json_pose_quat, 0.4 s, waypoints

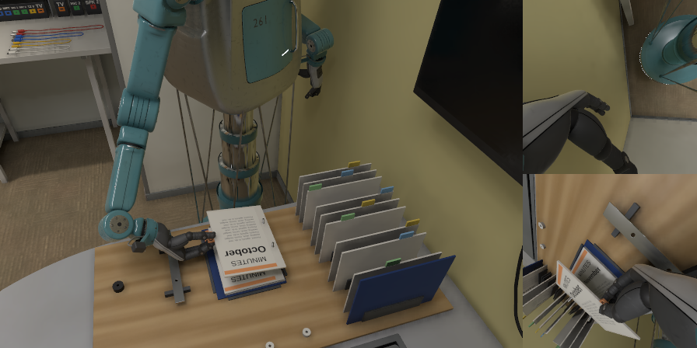R 250 -380 835, 58 80 14, 13 7 -99, 0, tips 15 39 124, 21 54 125, 4 53 125. L 15 318 888, -80 14 -59, -60 -29 74, 96, tips 15 12 123, 21 -106 124, 4 -106 125. Base. Camera 728 -795 1592, -47 59 -66, 77 63 2
{"right": {"position": [0.250, -0.380, 0.835], "rotation": [0.708, -0.631, 0.183, -0.257], "gripper": 0.000, "thumb": [0.015, 0.039, 0.124], "index": [0.021, 0.054, 0.125], "middle": [0.004, 0.053, 0.125]}, "left": {"position": [0.015, 0.318, 0.888], "rotation": [0.217, 0.699, -0.553, -0.398], "gripper": 0.096, "thumb": [0.015, 0.012, 0.123], "index": [0.021, -0.106, 0.124], "middle": [0.004, -0.106, 0.125]}, "base": [0.000, 0.000, 0.000]}

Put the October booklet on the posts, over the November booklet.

{"right": {"position": [0.249, -0.379, 0.824], "rotation": [0.658, -0.686, 0.199, -0.240], "thumb": [0.015, 0.055, 0.118], "index": [0.020, 0.046, 0.122], "middle": [0.004, 0.050, 0.123]}, "left": {"position": [0.015, 0.319, 0.887]}}
